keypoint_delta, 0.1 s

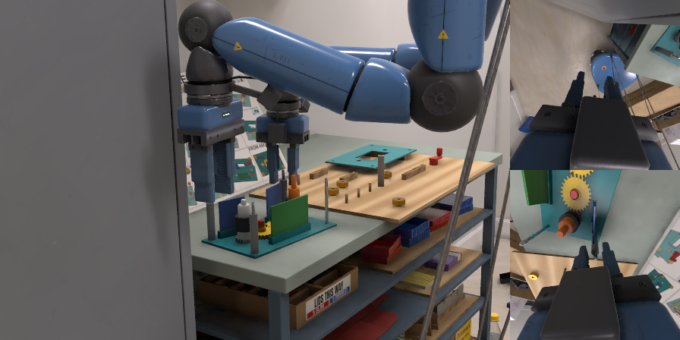R 43 371 1413, -1 100 -1, -95 -1 32, 28. L -67 277 1004, 0 100 0, 52 0 86, 39. Base. Camera 451, -1 24 97, 100 4 0

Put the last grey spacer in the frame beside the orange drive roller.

R504460503501500500501501500 L500500500 B500500500
